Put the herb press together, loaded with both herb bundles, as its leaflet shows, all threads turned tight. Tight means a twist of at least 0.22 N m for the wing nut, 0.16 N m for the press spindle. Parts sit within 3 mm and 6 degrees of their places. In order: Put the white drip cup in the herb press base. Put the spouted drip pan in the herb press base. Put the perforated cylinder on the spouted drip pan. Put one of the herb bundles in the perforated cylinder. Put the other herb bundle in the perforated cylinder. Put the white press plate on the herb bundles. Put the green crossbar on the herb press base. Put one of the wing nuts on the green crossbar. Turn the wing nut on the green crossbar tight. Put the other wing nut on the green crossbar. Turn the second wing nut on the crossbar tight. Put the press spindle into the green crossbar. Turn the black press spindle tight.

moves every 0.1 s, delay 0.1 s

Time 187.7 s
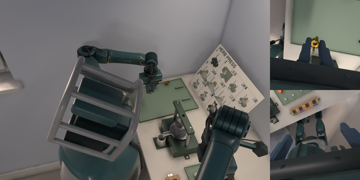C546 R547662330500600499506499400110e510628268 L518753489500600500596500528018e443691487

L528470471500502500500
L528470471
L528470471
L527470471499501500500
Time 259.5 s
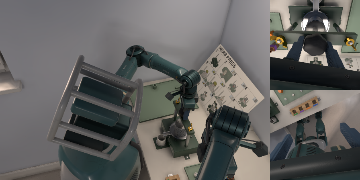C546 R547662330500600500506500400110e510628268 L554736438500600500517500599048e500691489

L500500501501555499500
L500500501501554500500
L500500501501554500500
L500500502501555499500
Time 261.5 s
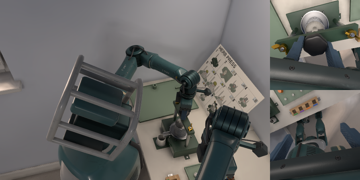C546 R547662330500600500506500400110e510627267 L553736438500600500479500402048e499692489

hold
L500500500500500500500
hold
hold
hold
L500500500500500500514
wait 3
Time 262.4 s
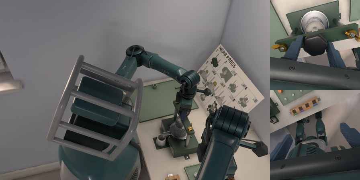C546 R547662330500600500506500400110e510627267 L553736438500600500479500402059e499692489

L500496500
L501486501
L500476502
L497471504500501500500
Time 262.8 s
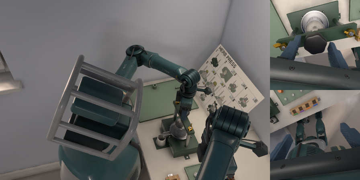C546 R547662330500600500506500400110e510627267 L554733438500600500479500402062e500691489

L491472510500501500540
L482479521500500500540
L474486530500500500540
L469489535500500500533
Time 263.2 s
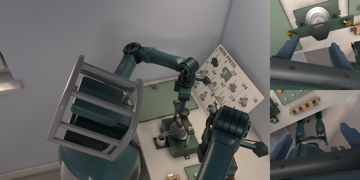C546 R547662330500600500506500400110e510627267 L548721445500600500478500402082e490688492

L467490537
L468490536
L472491532
L479493525
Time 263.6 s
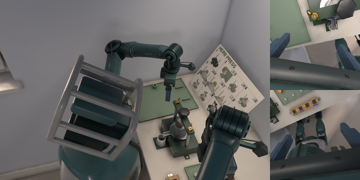C546 R547662330500600500506500400110e510627267 L536717459500600499478500402110e474688493

L486495516
L494498507
hold
hold
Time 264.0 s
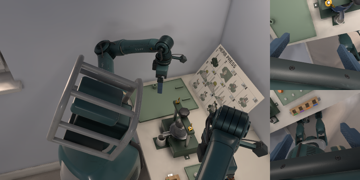C546 R547662330500600500506500400110e510627267 L529715466500600499478500402110e464688493

hold
hold
hold
hold
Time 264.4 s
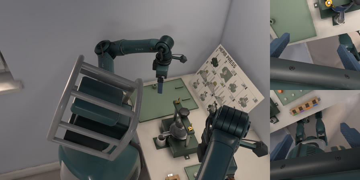C546 R547662330500600500506500400110e510627267 L529715466500600500478500402110e465688493

hold
hold
hold
hold
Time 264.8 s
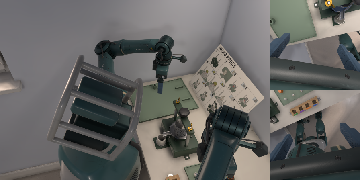C546 R547662330500600500506500400110e510627267 L529715466500600500479500402110e465688493

done
